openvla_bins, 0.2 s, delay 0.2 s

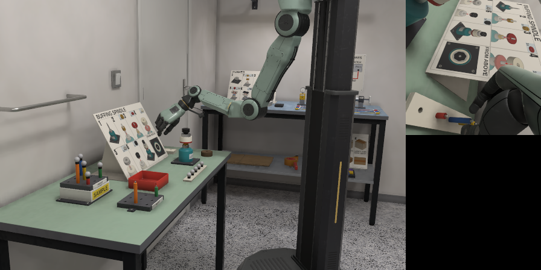R -204 -11 2081, -45 72 53, -65 14 -74, 11, tips 19 35 148, 20 78 150, 8 52 90, -13 48 80. Base. Camera 523, 2 -98 -21

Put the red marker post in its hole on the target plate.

127 149 132 128 128 128 24 128 128 128 128 128 128 128 128 128 128 128 128 128 128 128
